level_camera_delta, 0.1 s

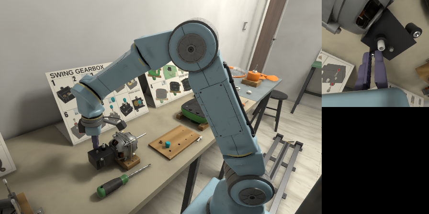R -193 420 491, -1 100 0, 19 0 -98, 8. Base. Camera 509, 3 47 88, 100 -7 0

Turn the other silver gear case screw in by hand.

R498500501499555499492 B500500500
